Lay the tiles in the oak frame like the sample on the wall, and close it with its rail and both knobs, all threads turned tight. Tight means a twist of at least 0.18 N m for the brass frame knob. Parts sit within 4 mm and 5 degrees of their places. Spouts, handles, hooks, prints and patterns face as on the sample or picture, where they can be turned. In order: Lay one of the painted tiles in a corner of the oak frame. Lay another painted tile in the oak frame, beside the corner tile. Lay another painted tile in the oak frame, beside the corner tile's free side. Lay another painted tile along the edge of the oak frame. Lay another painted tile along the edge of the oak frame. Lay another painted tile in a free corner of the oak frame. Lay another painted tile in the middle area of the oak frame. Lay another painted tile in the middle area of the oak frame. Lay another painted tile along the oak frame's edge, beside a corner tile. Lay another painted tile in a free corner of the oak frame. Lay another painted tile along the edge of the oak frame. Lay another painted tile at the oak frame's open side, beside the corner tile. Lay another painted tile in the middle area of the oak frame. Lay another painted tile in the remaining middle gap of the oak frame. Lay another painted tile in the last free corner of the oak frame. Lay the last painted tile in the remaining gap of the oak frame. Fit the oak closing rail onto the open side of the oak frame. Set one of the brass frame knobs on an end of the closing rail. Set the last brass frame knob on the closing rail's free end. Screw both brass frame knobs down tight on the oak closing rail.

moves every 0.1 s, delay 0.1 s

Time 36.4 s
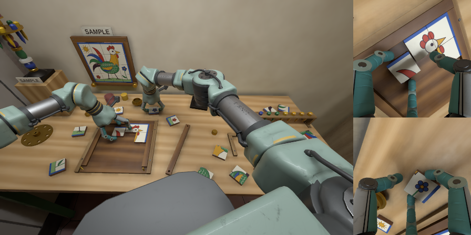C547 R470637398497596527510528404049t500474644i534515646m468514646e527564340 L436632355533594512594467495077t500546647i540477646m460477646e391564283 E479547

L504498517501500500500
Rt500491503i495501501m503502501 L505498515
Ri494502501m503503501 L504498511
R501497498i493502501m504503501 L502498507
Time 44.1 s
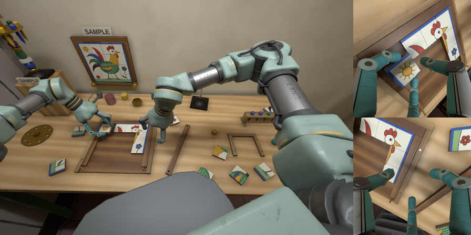C547 R487616341473595516594530485076t500454646i540523647m460523647e575545341 L422628355549587499587451498048t500526643i533487645m467487646e394564285 E479547

R578499496497510505500e586505464
R578501494497511505500
R577505490497511505500
R576509487497511505500
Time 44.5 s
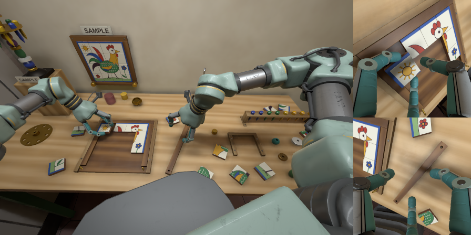C547 R514615340468594516590535473076t500454646i540523647m460523647e605547326 L421627355549587499587451498048t500526643i533487645m467487646e393564285 E479547

R572517481498510504500
R566524476498509504500
R555526475499508503500e545511440
R542523478499506503500
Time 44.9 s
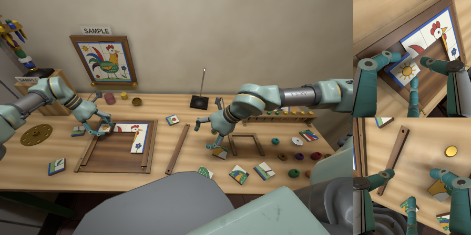C547 R538621334465592518584539462076t500454646i540523647m460523647e627553303 L421627355549587499587451498048t500526643i533487645m467487646e393564286 E479547

R527515484
hold
R505502496
R500499499
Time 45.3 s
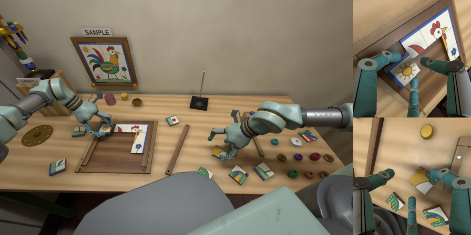C547 R547628330464591519581541459076t500454646i540523647m460523647e632555295 L421629355549587499587451498048t500526643i533487645m467487646e394565286 E479547

hold
hold
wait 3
R499499500 L500498497
hold
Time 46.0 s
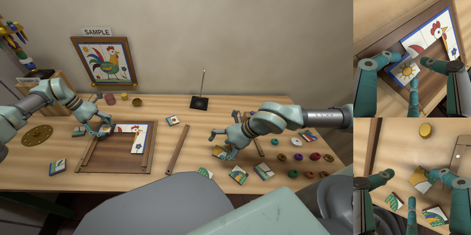C547 R547628330464591519581541458076t500454646i540523647m460523647e632555295 L421629355549587499587451498048t500526643i533487645m467487646e394565286 E479547

hold
R499498498
hold
R499499499 L500499499t500503501i489501498m511501498
